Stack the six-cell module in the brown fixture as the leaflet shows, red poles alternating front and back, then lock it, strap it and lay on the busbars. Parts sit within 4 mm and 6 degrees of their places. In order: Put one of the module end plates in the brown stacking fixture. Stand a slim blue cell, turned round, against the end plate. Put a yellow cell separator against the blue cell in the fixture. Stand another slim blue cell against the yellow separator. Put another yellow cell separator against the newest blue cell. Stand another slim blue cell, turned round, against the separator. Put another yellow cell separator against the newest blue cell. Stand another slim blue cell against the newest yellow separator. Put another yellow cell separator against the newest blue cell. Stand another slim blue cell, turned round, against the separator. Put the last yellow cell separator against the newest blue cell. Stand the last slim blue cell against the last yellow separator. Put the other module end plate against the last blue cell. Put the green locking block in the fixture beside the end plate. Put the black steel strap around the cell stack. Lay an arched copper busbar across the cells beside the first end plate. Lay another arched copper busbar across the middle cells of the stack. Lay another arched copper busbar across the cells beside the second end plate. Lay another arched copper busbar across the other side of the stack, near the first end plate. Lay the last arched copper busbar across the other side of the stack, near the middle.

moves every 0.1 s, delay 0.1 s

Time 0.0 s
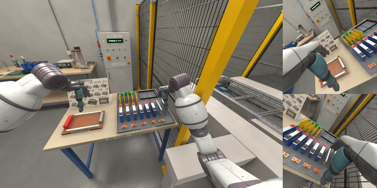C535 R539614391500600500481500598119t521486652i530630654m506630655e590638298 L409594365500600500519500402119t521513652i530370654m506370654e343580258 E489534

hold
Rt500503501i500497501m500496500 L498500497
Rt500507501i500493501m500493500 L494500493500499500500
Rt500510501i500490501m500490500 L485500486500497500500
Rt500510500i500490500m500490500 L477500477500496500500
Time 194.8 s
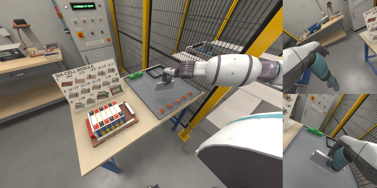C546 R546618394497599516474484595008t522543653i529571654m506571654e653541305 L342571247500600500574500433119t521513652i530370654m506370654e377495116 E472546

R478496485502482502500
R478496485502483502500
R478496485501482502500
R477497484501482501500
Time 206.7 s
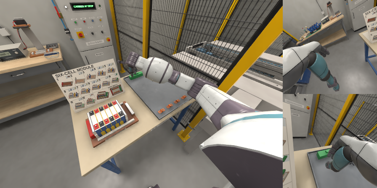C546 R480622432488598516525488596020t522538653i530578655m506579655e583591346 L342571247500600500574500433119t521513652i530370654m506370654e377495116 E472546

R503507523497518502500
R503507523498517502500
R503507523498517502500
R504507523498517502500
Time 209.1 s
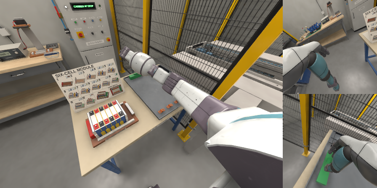C546 R485631460489598517583500555067t521515656i530607655m506597656e547587353 L342571247500600500574500433119t521513652i530370654m506370654e378495116 E472546

Rt498455479m501546481
Rt501476483i500518487
Rm500510492
Rm500506495
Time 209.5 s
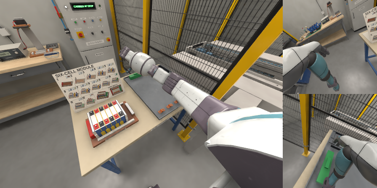C546 R485631460489598517583500555119t520458633i530658631m506655636e547587353 L342571247500600500574500433119t521513652i530370654m506370654e378495116 E472546

Rt501498498i500501500
R500501500t500505504i500498503m500498503
R500505500t500505503i500495505m500496505
R500511501i500495505m500495505
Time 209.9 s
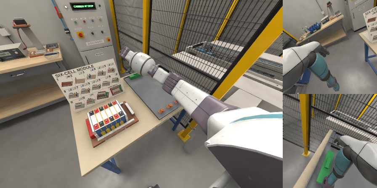C546 R485631460489598517583500555119t521458633i530658632m506658633e547587353 L342571247500600500574500433119t521513652i530370654m506370654e378495116 E472546

R500518501500501500500t500501500i500498502m500498501
R501522501t500499499m500499500
R501524501t500500499i500499500
R501522500t500503502i500497502m500498501
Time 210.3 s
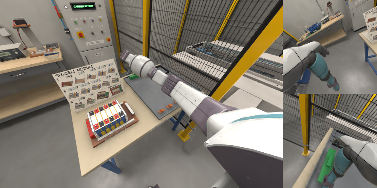C546 R485638461489598517584500555119t521460633i530655635m506655636e546590351 L342571247500600500574500433119t521513652i530370654m506370654e378495116 E472546

R500517500t500507505i500495503m500497502
R500510500t500507505i500494503m500496502
R499504500t500499499i500502499m500501500
hold
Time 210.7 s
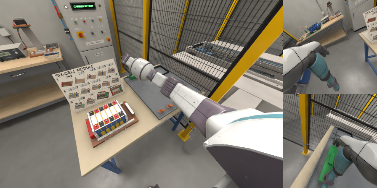C546 R485644461489598517584500555119t521467638i530649638m506652638e545592350 L342571247500600500574500433119t521513652i530370654m506370654e377495116 E472546

Rt500496497
Rt500498499
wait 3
Rt500502504i500497503m500496503
Rt500503505i500496504m500496504
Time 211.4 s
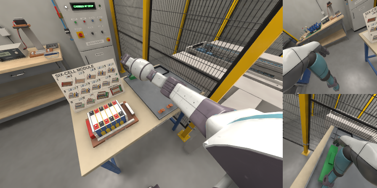C546 R485644461489598517584500555119t521462635i530654636m506654637e545592350 L342571247500600500574500433119t521513652i530370654m506370654e378495116 E472546

Rt500504504i500495504m500496504
Rt500503502i500495504m500496504
Ri500495504m500495504
Rt500502501i500496504m500495504
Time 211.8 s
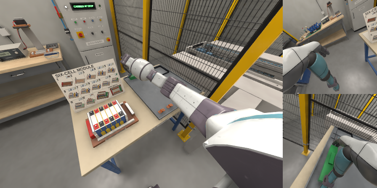C546 R485644461489598517584500555119t521467640i530648642m506648643e545592350 L342571247500600500574500433119t521513652i530370654m506370654e377495116 E472546

Rt500502501i500495504m500495504
Ri500494504m500495504
Rt500498499i500497501m500499500
Rt500503502i500494502m500497500
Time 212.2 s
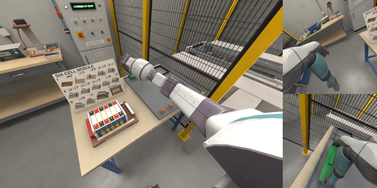C546 R485644461489598517584500555119t521469641i530643646m506643648e545592350 L342571247500600500574500433119t521513652i530370654m506370654e377495116 E472546

Rt500512506i500490503m500495500
Rt500517508i500486505m500493501
R500498499500499500500
R500493497t500519507i500483507m500490504
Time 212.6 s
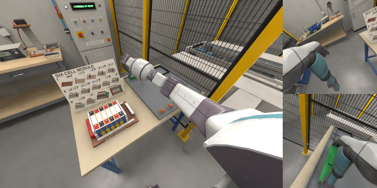C546 R485644461489598517584500555119t521470643i530641646m506641647e545592350 L342571247500600500574500433119t521513652i530370654m506370654e377495116 E472546

R499487488500495500500
R498480477500491500500t500518506i499483506e531503498
R498479464500486500500i499482506e543507495
R497479457500483500500e546508493
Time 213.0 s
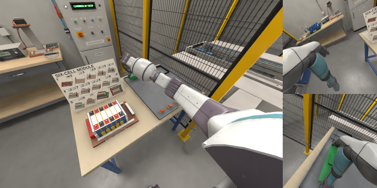C546 R484639454488598516579500562119t522472644i530642647m506642648e552594349 L342571247500600500574500433119t521513652i530370654m506370654e378495116 E472546

R497484454499481500500e545509491
R496486455499482500500e541505492
R496487458499483500500t499516505m500489502
R496489459499484500500
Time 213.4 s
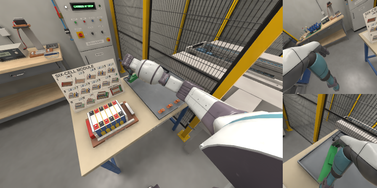C546 R482633436485598513561499579119t522472644i530642647m506642648e569597346 L342571247500600501574500433119t521513652i530370654m506370654e377495116 E472546

R497490460499484500500
R496491460498484501500
R496491461498484501500t497515505i500481506e527497493
R496491461499484500500e526495494
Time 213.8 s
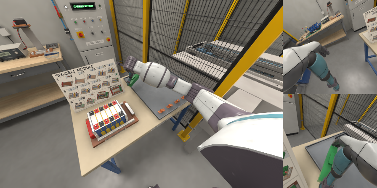C546 R480629420482598509542500591119t523472644i530642647m506642648e581598343 L342571247500600501574500433119t521513652i530370654m506370654e377495116 E472546

R496492461499484500500e525495494
R496494461499484500500
R496494461499484500500
R496494461499484500500
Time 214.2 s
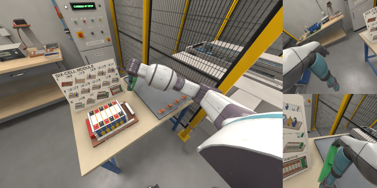C546 R479627404481598505522500598119t522472644i530642647m506642648e591597340 L342571247500600500574500433119t521513652i530370654m506370654e377495116 E472546

R496496460499484500500
R496497460499484500500e520495494
R496497461499484500500e519494494
R496498461499484500500t498514504i499480506e518494494
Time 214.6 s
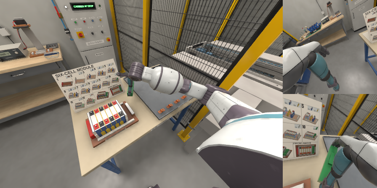C546 R477625388481598500500500600119t522472644i530642647m506642648e598596338 L342571247500600500574500433119t521513652i530370654m506370654e377495116 E472546

R496498461499484501500e516496494
R495499461499484501500e515497494
R496500461499484500500e513497494
R495500461499484500500e512496495
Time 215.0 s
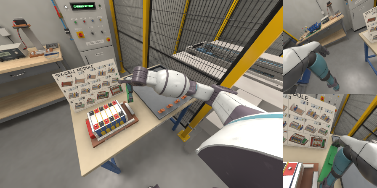C546 R475625372481598496478500598119t522473644i530642647m506642648e605594335 L342571247500600500574500433119t521513652i530370654m506370654e377495116 E472546

R496502461499484500500e511497495
R496503461499484500500e510498495
R496503463499485500500t497512504i500479507m501488503e508498496
R496503467499487500500e507498497
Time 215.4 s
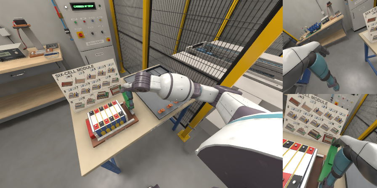C546 R474626357482598491457500590119t522473644i530642647m506642648e609593333 L342571247500600500574500433119t521513652i530370654m506370654e377495116 E472546

R497503475499490500500
R498501484500493501500
R499501492
R500499497499499500500
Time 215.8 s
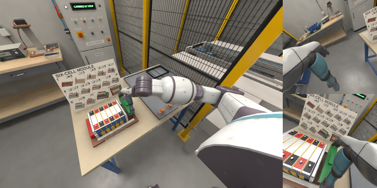C546 R473628347483598489446500584119t521473644i531642647m507642648e611593332 L342571247500600500574500433119t521513652i530370654m506370654e377495116 E472546

hold
hold
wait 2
Rt499512504i498479507
hold
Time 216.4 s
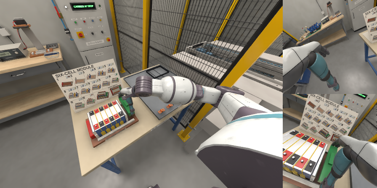C546 R473627347484598488446501584119t521473644i531642647m507642648e611593332 L342571247500600500574500433119t521513652i530370654m506370654e377495116 E472546

hold
R498502499
R497506498500500501500
R495510497
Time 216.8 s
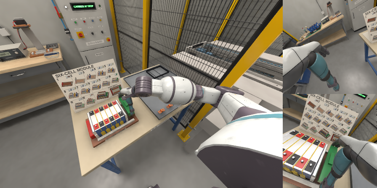C546 R472628347483598488446501584119t521473644i530642647m506642648e611593332 L342571247500600500574500433119t521513652i530370654m506370654e377495116 E472546

R495512497501500501500
R495513497t499511504i499478507
R497513498
R498513499
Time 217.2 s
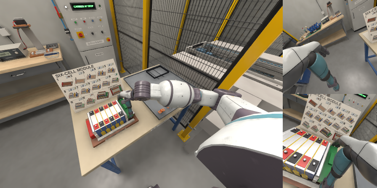C546 R470633346482598489446500584119t522472644i530641647m506641649e610597331 L342571247500600500574500433119t521513652i530370654m506370654e377495116 E472546

R499514499
R500515499500501500500
R500514500
R500510500
